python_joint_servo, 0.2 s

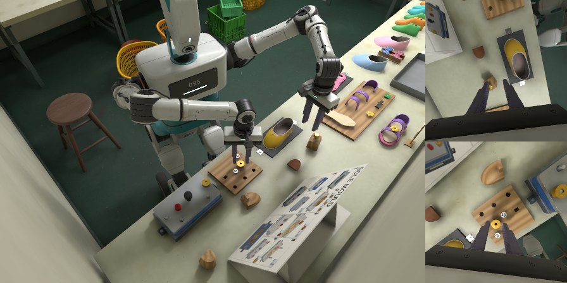R joints 120 2 -111 84 -57 76 102, 428 42 57, 0 0 -100, -49 -87 0, 36. L joints -40 130 48 93 119 -89 127, 460 330 133, 0 1 -100, -99 -10 0, 40. Torso joints 208. Base. Camera 954 -328 954, -57 28 -77, 48 88 -4
right.servo_j([2.087, 0.030, -1.939, 1.465, -1.002, 1.327, 1.777])
right.gripper.move(0.036)
left.servo_j([-0.691, 2.265, 0.840, 1.629, 2.081, -1.559, 2.221])
left.gripper.move(0.040)
torso.move(0.208)
base.move(0.000, 0.000, 0.000)

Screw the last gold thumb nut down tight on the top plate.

right.servo_j([2.077, 0.032, -1.946, 1.476, -1.013, 1.308, 1.783])
